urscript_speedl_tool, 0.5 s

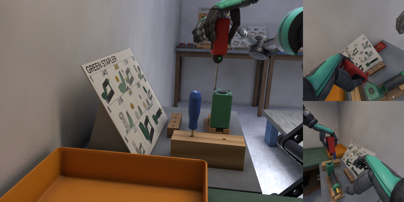R 230 91 1178, 9 78 -62, -83 -29 -48, 74, tips 15 2 124, 21 91 126, 4 91 126, -13 92 121, -27 90 109. L 202 64 927, -14 99 2, 97 14 -19, 35, tips 22 -18 125, 20 -70 125, 4 -66 126, -12 -61 121, -28 -66 110. Base. Camera 1186, 1 27 96, 100 -2 0

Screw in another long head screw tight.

speedl(in_tool([0.000, 0.000, 0.000, 0.00, 0.00, 0.00]), a=5) # right
rq_move(58) # right
set_thumb([0.000, 0.000, 0.000]) # right
set_index([0.000, 0.000, 0.000]) # right
set_middle([0.000, 0.000, 0.000]) # right
set_ring([0.000, 0.000, 0.000]) # right
set_little([0.000, 0.000, 0.000]) # right
speedl(in_tool([-0.001, 0.002, 0.000, 0.00, 0.00, 0.00]), a=5) # left
rq_move(200) # left
set_thumb([-0.003, 0.001, 0.002]) # left
set_index([0.000, 0.000, 0.000]) # left
set_middle([0.000, 0.000, 0.000]) # left
set_ring([0.000, 0.009, -0.003]) # left
set_little([0.000, 0.000, 0.000]) # left
set_base([0.000, 0.000, 0.000])
